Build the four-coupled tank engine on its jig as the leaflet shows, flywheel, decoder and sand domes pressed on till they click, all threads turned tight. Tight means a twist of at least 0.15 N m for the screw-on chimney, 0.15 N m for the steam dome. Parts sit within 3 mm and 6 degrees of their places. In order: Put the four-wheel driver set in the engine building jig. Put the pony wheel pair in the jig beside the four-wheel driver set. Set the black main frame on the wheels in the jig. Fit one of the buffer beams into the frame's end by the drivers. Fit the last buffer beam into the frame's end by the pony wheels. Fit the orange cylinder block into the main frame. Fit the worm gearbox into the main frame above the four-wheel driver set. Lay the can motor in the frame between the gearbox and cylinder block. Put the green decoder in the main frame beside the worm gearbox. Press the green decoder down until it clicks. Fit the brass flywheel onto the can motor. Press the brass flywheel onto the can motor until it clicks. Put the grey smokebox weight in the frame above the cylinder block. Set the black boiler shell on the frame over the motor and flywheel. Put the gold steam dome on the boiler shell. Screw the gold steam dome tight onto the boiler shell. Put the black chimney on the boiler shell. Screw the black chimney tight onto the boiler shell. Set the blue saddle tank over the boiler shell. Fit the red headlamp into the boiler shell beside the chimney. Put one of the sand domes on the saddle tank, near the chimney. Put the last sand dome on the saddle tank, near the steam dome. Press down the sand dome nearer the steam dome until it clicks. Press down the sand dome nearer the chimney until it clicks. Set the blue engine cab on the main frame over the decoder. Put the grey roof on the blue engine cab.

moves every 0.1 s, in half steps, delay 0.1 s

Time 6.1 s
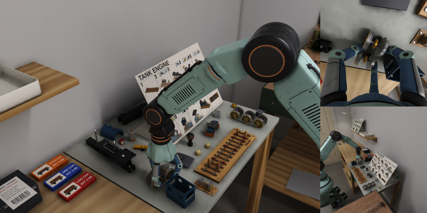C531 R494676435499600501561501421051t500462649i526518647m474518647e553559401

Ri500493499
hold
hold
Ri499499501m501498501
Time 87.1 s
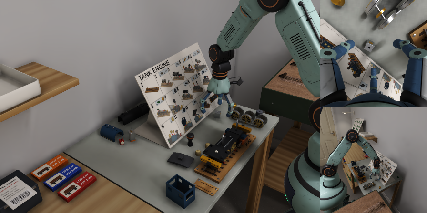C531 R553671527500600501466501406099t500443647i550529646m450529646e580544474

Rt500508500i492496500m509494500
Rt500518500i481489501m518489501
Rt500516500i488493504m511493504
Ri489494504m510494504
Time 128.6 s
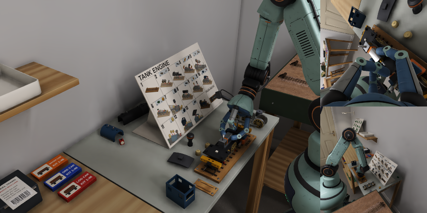C531 R552661467451563440541577548027t500528604i517506643m482507644e587540473

Ri504503499m496503499
R500500500500500502500i505503499m495503500
Ri505504502m495504502
Ri502503503m498503503
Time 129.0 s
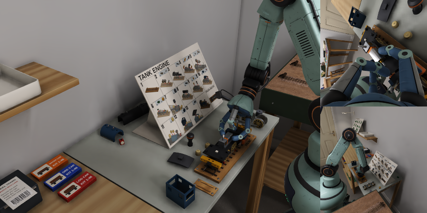C531 R552661467451563440540578548036t500528604i523510642m477511644e587540474

Ri499502502m500502502
Ri499501502m501501501
hold
Ri500501502
Rm500500501
hold
R500498500
R500484500
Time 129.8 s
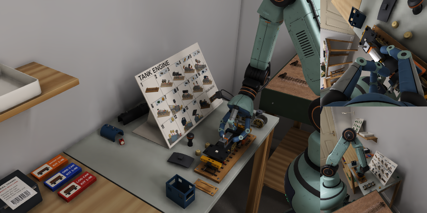C531 R552661467451563440540578548038t500528604i523513647m476513647e587540474

R500468500
R500466498
R500472498
R500484500
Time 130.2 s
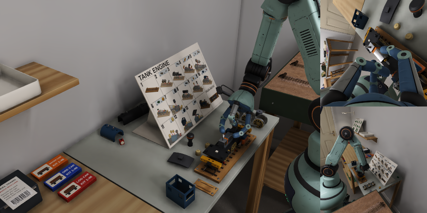C531 R552655467451563440540578549038t500528604i523513647m477513647e590536468

hold
hold
hold
Rt500497506i502501501m498501501
Rt500481526i514508504m487508504
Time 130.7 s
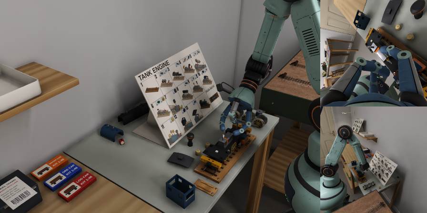C531 R552653467451563440540578548038t500528604i523513647m477513647e590536467

Rt500444545i531518504m470518504
Rt500413538i541524500m459524500
Rt500413515i535520495m465520495
Rt500446498m479512495
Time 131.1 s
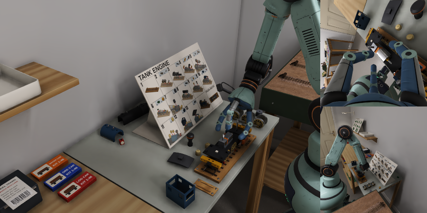C531 R552653467451563440540578548117t500444653i562536650m438536650e590536467

Rt500474494i509505497
Ri503502499
hold
hold
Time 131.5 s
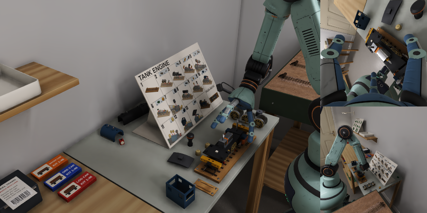C531 R552653467451563440540578548142t500419647i571541647m429541647e590536467

Rt500508500i495497500m504498500
Rt500525506i481489505m518490505
Rt500533506i475485506m525485506
Rt500530504i475485504m525485505
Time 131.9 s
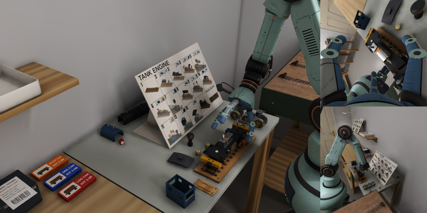C531 R552653467451563440540578548121t500434651i560535650m439536650e590536467

Rt500519500i477487501m523487501
Rt500512498i483490498m516491499
Rt500509497i487493497m512493497
Rt500511495i491495496m509495496
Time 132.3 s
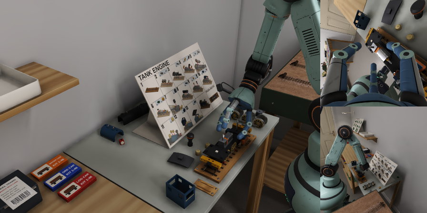C531 R552653467451563440540578548063t500461652i534519651m465520652e590536467

Rt500509496i493496496m508495496
Rm506496496
Rt500502499m504498498
hold
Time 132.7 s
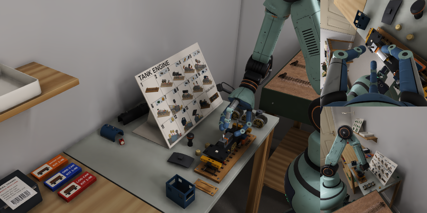C531 R552653467451563440540578548042t500471647i525514647m475514647e590536467

R500498500502498500500t500492497i508504495m492505495
R500492500509490505500t500495492i503502486m497502486
R498486502520480513500t500498487i502501487
R496480501533466523500t500503489i496498491m504498491
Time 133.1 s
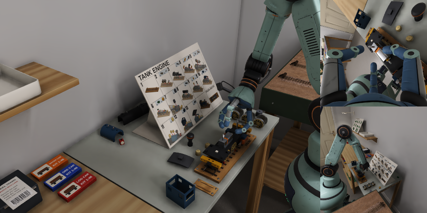C531 R552652467452565441533575557047t500467639i527516635m473516635e591534464

R494474501542456529500t500505493i494497497m506496497
R494474501546450529500t500504498m505497499
R493476505548446529500t500504499i496498500
R495484509546442527500t500497502i497498499m503498499
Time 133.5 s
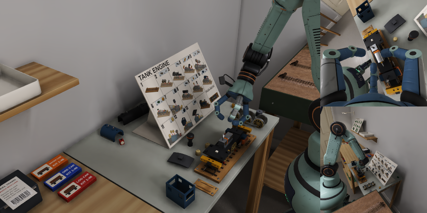C531 R550647468458575449491553584036t500472633i522513632m478513632e596529452

R496490512545442527500t500506497i486492492m514492492
R496496516543440525500t500505498i496497498m504497498
R495502518543438523500t500513494i490494494m510494494
R495506518539436520500t500500501i507504504m493504504
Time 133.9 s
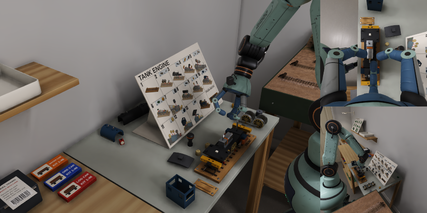C531 R550646472466585459440514579015t500481629i512507628m488507627e598528447

R495508519537436520500
R495510521538434518500m492505505
R497510520538434516500
R497510520536430514500i502501501
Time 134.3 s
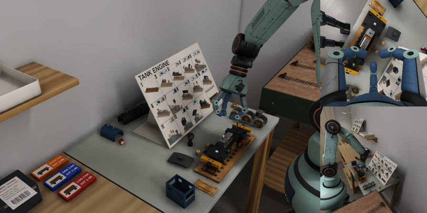C531 R549648476473590467412490546031t500476632i520512632m480512632e597528446

R497508520533430511500
R497506520531430511500
R497504518531428509500
R497504518529428506500
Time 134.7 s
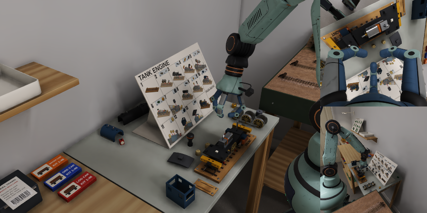C531 R548650481482596479404478482032t500476632i521512632m479512633e597528445

R497504518528428504500
R498504516526426500500
R498504514524426500500
R500506514521426497500
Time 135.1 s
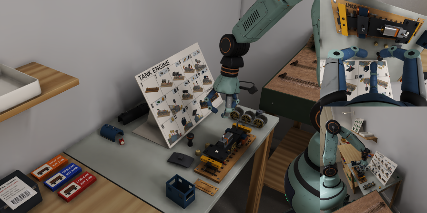C531 R548650484489599489425484435032t500476632i521512632m479512633e596528445

R500506514519428495500
R498504514517436494500
R499504510515444494500
R499504506511458496500
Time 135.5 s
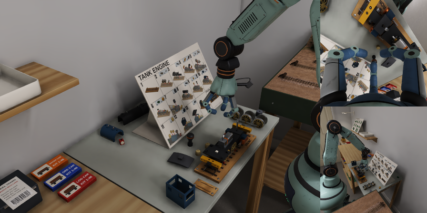C531 R548652487497600498465497406032t500476632i521512632m479512633e595528445

R501502504507472497500
R501502504502486498500
hold
hold
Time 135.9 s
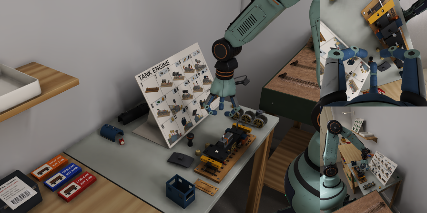C531 R548652488499600501478500402032t500476632i521512632m479512633e594528445

hold
B504498500
B514492500
B528484500
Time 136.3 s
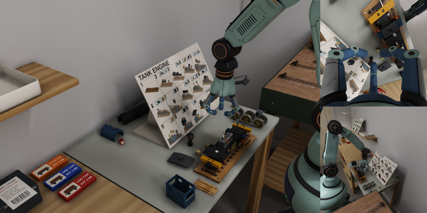C531 R546652491498600501478501402032t500476632i521512632m479512633e592528447

B539477500
B542475500
B539477500
R503498496 B529483500
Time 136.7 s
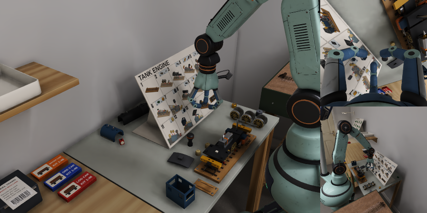C531 R532652505499600501478500402032t500476632i521512632m479512633e579528461

B514491500
hold
hold
hold
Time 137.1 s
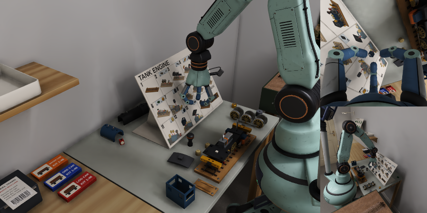C531 R530652507498600501478500402032t500476632i521512632m479512633e576528464

hold
hold
hold
hold
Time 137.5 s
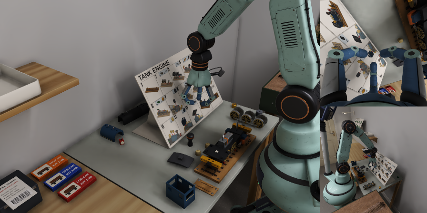C531 R530652507498600501478500402032t500476632i521512632m479512633e576528464

hold
R491488519
R480472541
R470452566
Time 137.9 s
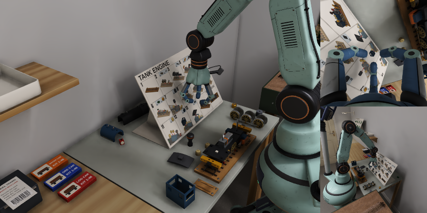C531 R527648513499600501478500402032t500476632i521512633m479512633e575529465

R464436581
R469422586
R477410584
R484404579
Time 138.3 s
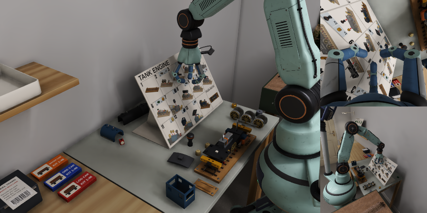C531 R521632530499600500478500402032t500476632i521512633m479512633e573530470

R486404579
R479414588
R469432598500500498500
R458460607
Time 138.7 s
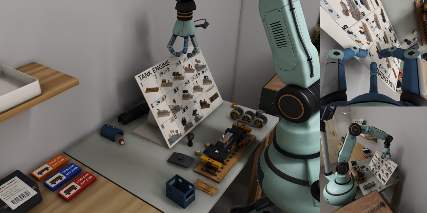C531 R516612552499600500478500402032t500476632i521512633m479512633e569534480

R451486614
R451514614
R453536612
R464564602
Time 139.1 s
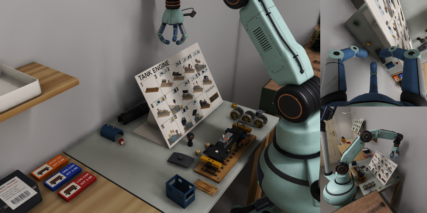C531 R507614573500600500478500402032t500476632i521512633m479512633e557552501

R479586588
R495604572
R510616556502500500500
R520620543
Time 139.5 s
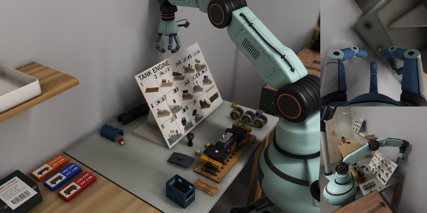C531 R506636589500600500478500402032t500476632i521512633m479512633e553569516

R523620538
R523622534
R519618533
R512608528
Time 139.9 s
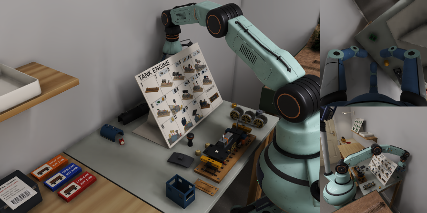C531 R511662597500600500478500402032t500476632i521512633m479512633e553580523

R507594521
R502570512
R499544506
R500520502
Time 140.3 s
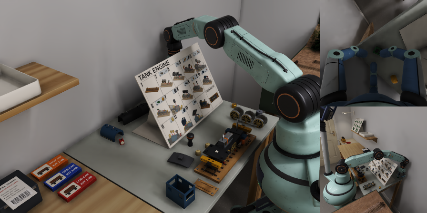C531 R512677600500600500478500402032t500476632i521512633m479512633e552590527

hold
hold
hold
R505510497
R507522493498500500500
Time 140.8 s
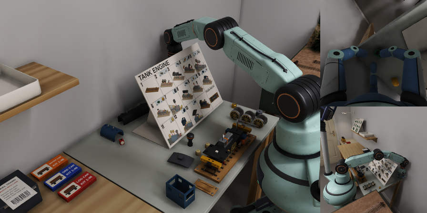C531 R512679600500600501478501402032t500476632i521512633m479512633e552590527

R505526495
R502524498
R500516500
R500506500
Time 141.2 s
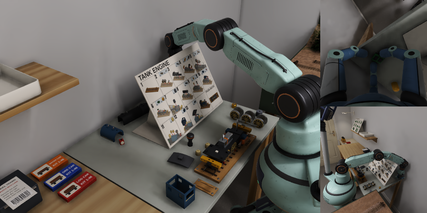C531 R513684599500600500478500402032t500476632i521512633m479512633e552592527

R500502500
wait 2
Rt500505500i496498500m504498500
hold
Rt500505500i496498500m504498500
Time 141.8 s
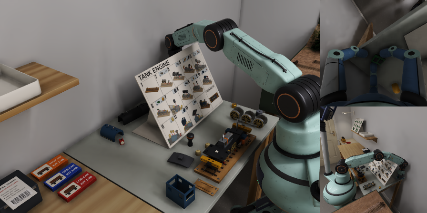C531 R513684599500600500478500402028t500479632i519511633m481511632e552592527

Rt500503500i498499500m501499500
Rt500503500i501500500m499500500
Rt500503500
Rt500503500i500501500
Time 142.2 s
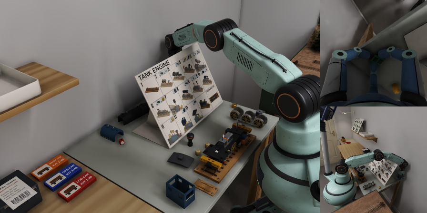C531 R513684599500600500478500402023t500484632i519510632m482510632e552592527

Rt500504500
hold
Rt500503500
Rt500503500
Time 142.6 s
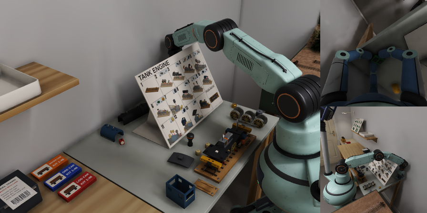C531 R513684599500600500478500402020t500488632i518511632m482510632e552592527

Rt500503500
Rt500503500
Rt500504500
hold
